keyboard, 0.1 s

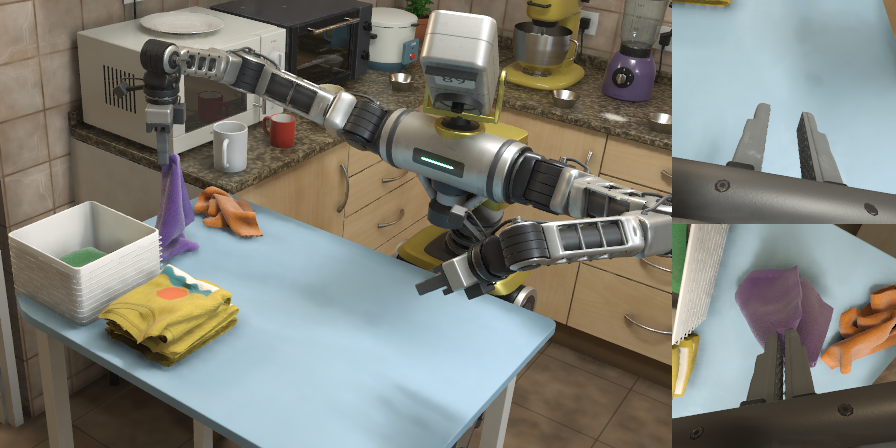R -308 696 1613, 0 100 1, -2 -1 100, 4. L 199 721 1206, -53 67 53, 73 4 68, 26. Base. Camera 906, 3 46 89, 100 -6 0

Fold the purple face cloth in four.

R> d7 r9 s4 q4 x4 L> a2 w2
